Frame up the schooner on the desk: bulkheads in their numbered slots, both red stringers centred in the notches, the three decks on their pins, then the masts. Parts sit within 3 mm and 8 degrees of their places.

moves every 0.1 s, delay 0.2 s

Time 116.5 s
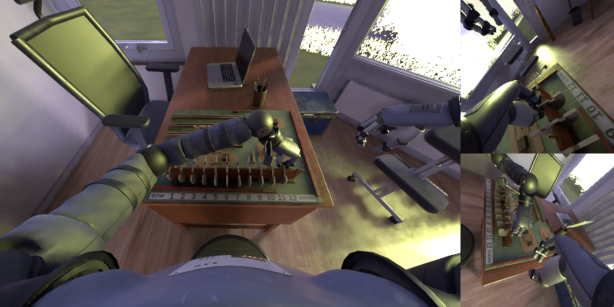C555 R592580313500600500424500565020t515529625i524564625m506564625r490540566l479539560e638546224 L547621322504600501400504501000t515460625i524445625m506445625r490457556l478459551e446592307 E500554

L500502499t500500501i500499500m500500501
Lt500501500i500498500m500498500
L500499498t500502500i500497500m499497500
L499490498t500503499i500496500m499496499
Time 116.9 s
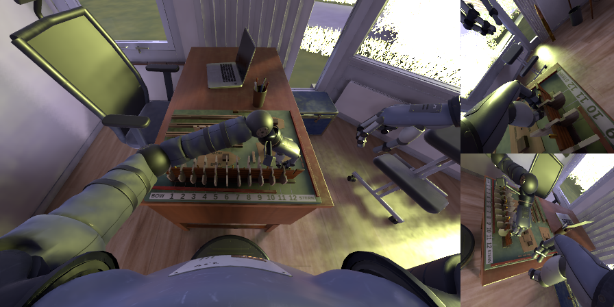C555 R592580313500600500424500565020t515529625i524564625m506564625r490540566l479539560e638546224 L547621322504600501400504501003t515462625i524443626m506443626r490457556l478459551e446592307 E500554

L498480500500499500500t500508500i500494500m500494500r500501502l500501502
L488472506500493500500t500507500i500497500m500496500r500504503l500501504
L475471514500486500500t500504500i500498500r500501505l500501503
L461482523500479500500r500501503l501502503
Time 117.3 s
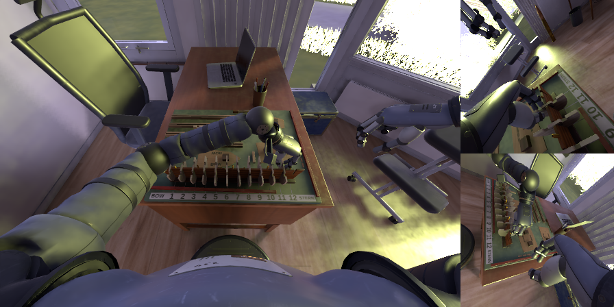C555 R592580313500600500424500565020t515529625i524564625m506564625r490540566l479539560e638546224 L546615322504600501400504499013t515467625i524438625m506438625r490458557l478459552e445589308 E500554

L451494529500474501500r500499505l501502503
L446500531499472501500l501501503
L446501531499471501500r500499503
L447502531499471501500r500500502l500500502
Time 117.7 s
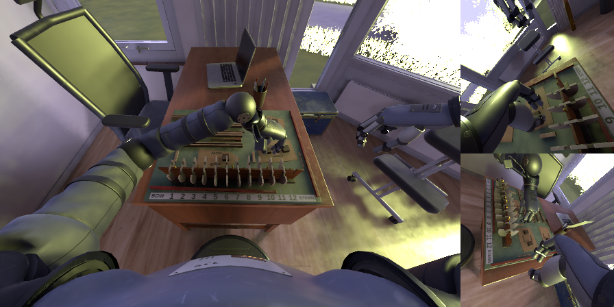C555 R592580313499600500424500565020t515529625i524564625m506564625r490540566l479539560e639546224 L526608335503600502408503462016t515469625i524438625m506437626r490459563l479461557e429588307 E500554

L447501531500471501500m501500500e468496491
L447500532500471501500l500500501
L446500532500471501500r500501501
L447501531499471501500
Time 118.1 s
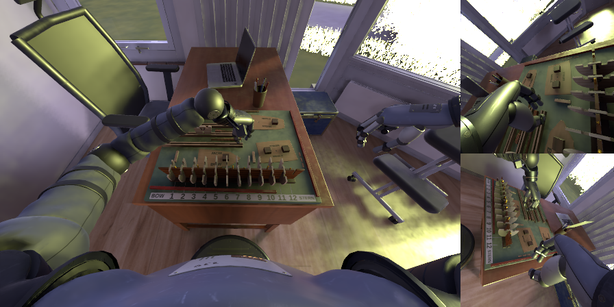C555 R592580313499600500424500565020t515529625i524564625m506564625r490540566l479539560e638546224 L505609347501600502429502430016t515469625i524438625m506437625r490459565l478461559e414587303 E500554

L447501531499472501500
L447501532499472501500
L448502531500472500500
L455508526500475500500
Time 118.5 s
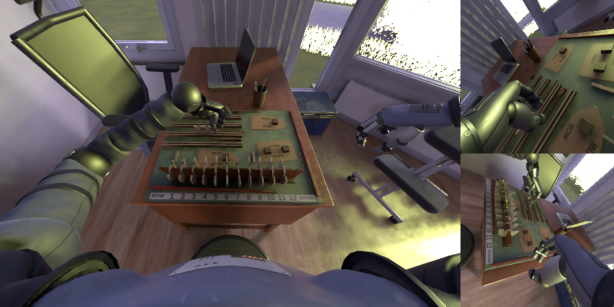C555 R592580313500600500424500565020t515529625i524564625m506564625r490540566l479539560e638546224 L482609361500600500465500406016t515469625i524438625m507437625r490460566l478461559e405586299 E500554

L465516520500481501500
L481518511500489501500
L494517503e501503499
L501510499
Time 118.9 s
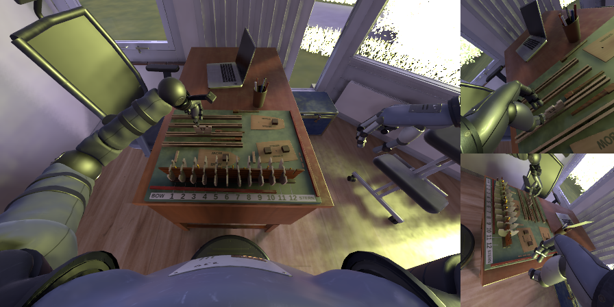C555 R592580313500600500424500565020t515529625i524564625m506564625r490540566l479539560e639546224 L464613372500600499498499400016t515469625i524438625m507437625r490460566l478461559e403587297 E500554

hold
hold
hold
hold
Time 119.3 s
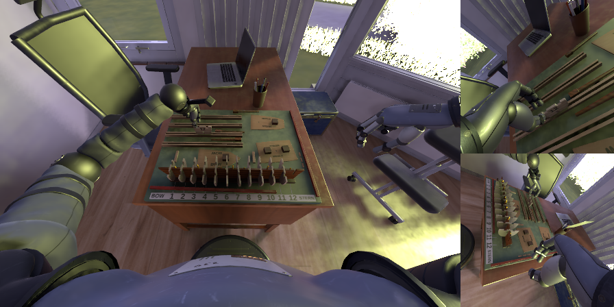C555 R592580313500600500424500565020t515529625i524564625m506564625r490540566l479539560e638546224 L464617372500600500499500400016t515469625i524438625m507437625r490460566l478461559e402587296 E500554

L501506499
L501511499
L500516499
L500517499t500495500i500505500m500505500
L501514498t500494500
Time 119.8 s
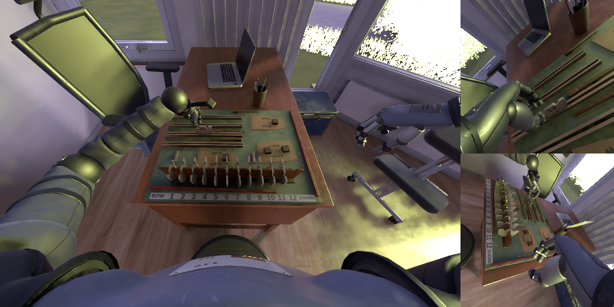C555 R592580313500600500424500565020t515529625i524564625m506564625r490540566l479539560e638546224 L464621373500600500499500400016t515469625i524438625m507437625r490460566l478461559e403589295 E500554

L501508499t500494500i500506500m500506500
L500504499t500494500i500506500m500506500
Lt500494500i500506500m500506500
Lt500498499i500504499m499501499
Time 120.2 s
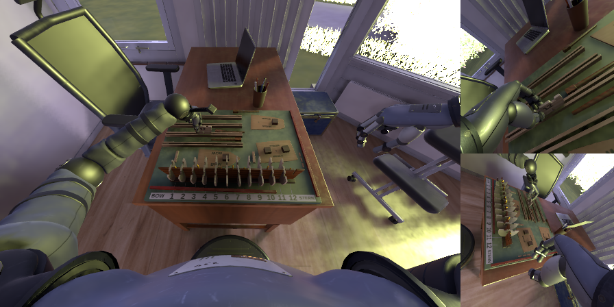C555 R592580313500600500424500565020t515529625i524564625m506564625r490540566l479539560e638546224 L464625373500600500499500400003t515462625i524444626m507444626r490460566l478461559e403591294 E500554

Lt501493497m499502498r500500499
Lt502487495i499504498m499504497r500500497l501499498
L500499499t502485494i498505497m500506497
L500490498i498506497r500500497l501499497
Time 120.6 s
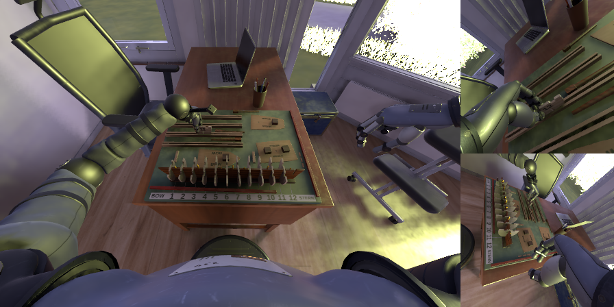C555 R592580313500600500424500565020t515529625i524564625m506564625r490540566l479539560e638546224 L464625372500600500499500400001t515461624i524445626m506445625r490460565l479461559e403591294 E500554

L500477499t502487495i498507497m500507497r500500497
L501459499r500500497l500500498
L505447497500502500500r500500497l500500498
L519451489500509500500
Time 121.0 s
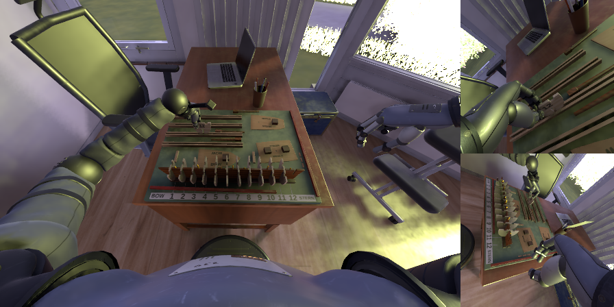C555 R592580313500600500424500565020t515529625i524564625m506564625r490540566l479539560e639546224 L464615372500600500499500400000t515460624i524445625m507445625r490460561l479460556e403587297 E500554

L535464480500517500500t501487496m499506497r500499497l500499498e511485514
L548481473500523500500e514492512
L554494470500526500500l500499498
L557501468500527500500r499499498l500499498
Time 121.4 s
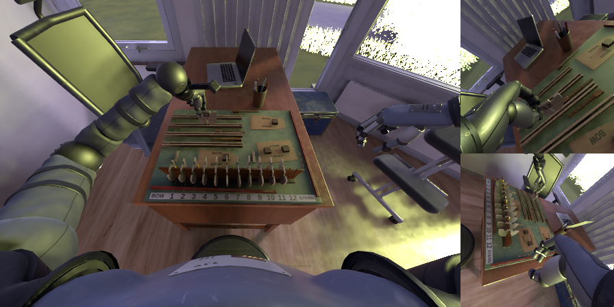C555 R592580313500600500424500565020t515529625i524564625m506564625r490540566l479539560e638546224 L477599365500600500477500403000t515461624i524445625m507445625r490459558l479459553e407581302 E500554

L557501468500527500500
L557501468499528500500
L557500469499528499500
L556501469500527499500
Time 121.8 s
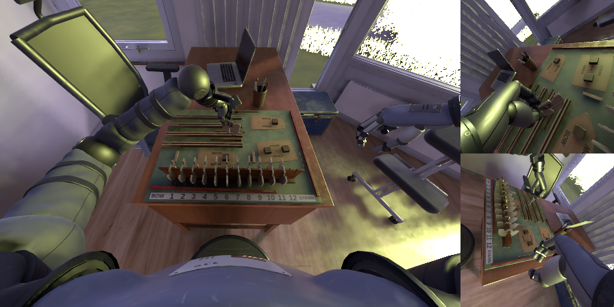C555 R592580313500600500424500565020t515529625i524564625m506564625r490540566l479539560e638546224 L502599352499600500440499420000t515460624i524445625m507445625r490458556l478458551e418582307 E500554

L556500469500527499500
L556500468500527500500
L556500468500527500500
L556501468500527499500
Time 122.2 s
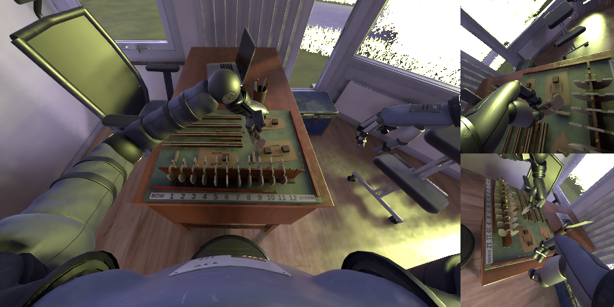C555 R592580313500600500424500565020t515529625i524564625m506564625r490540566l479539560e638546224 L529599337499600499410499456000t515460624i524445625m507445625r490458556l478458551e434582311 E500554

L555500469500526499500e544492503
L551500471500524499500e539480505
L543501475500521499500e531471506
L527506484500513500500e517477504
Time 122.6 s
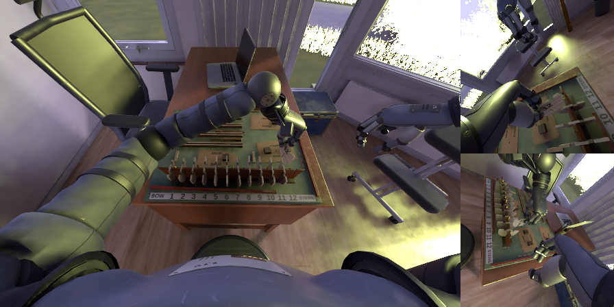C555 R592580313500600500424500565020t515529625i524564625m506564625r490540566l479539560e638546224 L552599325499600500400499493000t515460624i524445625m507445625r490458556l478458551e452577313 E500554

L511511493500506500500e505486503
L502511498e498494502
L499507500500500499500e497498501
L499504499e498500500
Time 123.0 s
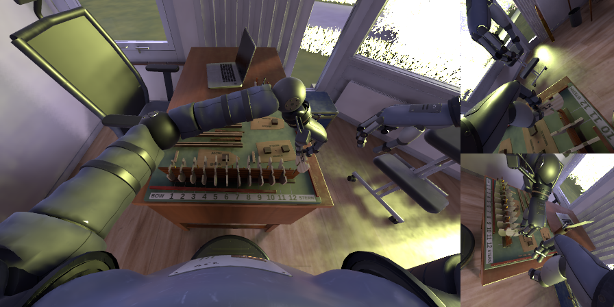C555 R592580313500600500424500565020t515529625i524564625m506564625r490540566l479539560e638546224 L558602322499600500400499502000t515460624i524445625m507445625r490458556l478458551e457569314 E500554

hold
hold
hold
hold
L498503499501500497500e494501501
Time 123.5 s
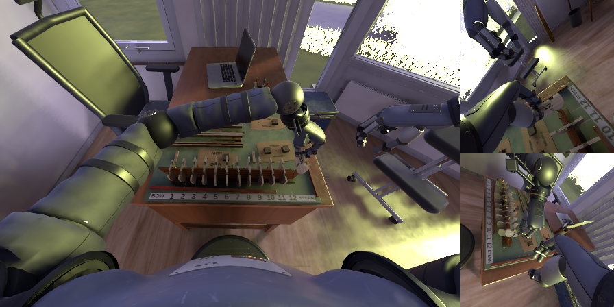C555 R592580313500600500424500565020t515529625i524564625m506564625r490540566l479539560e638546224 L558603322500600500400500502000t515460624i524445625m507445625r490458556l478458551e456569314 E500554

L497506498501500495500e489503501
L497511497e491501501
L499516498e496497501
L500518499e498496501
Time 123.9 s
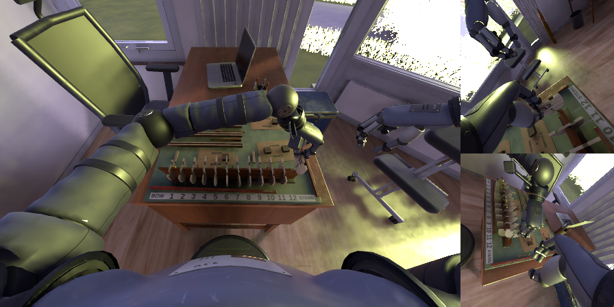C555 R593580313500600500424500565020t515529625i524564625m506564625r490540566l479539560e639546224 L557607322504600500400504502000t515460624i524445625m507445625r490458556l478458551e453569315 E500554

L500519499e499501500
L500518499
L499517499
L499517498
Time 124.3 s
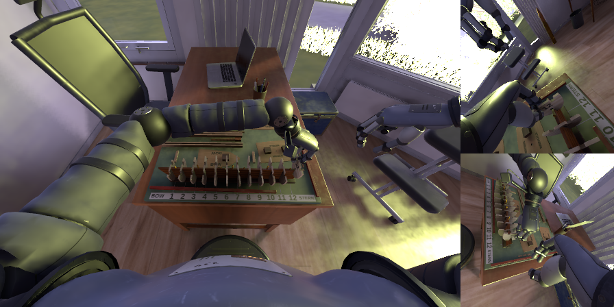C555 R592580313500600500424500565020t515529625i524564625m506564625r490540566l479539560e638546224 L557613322504600500400504502000t515460624i524445625m507445625r490458556l478458551e452568315 E500554

L500517498
L500514498
L500509498
hold
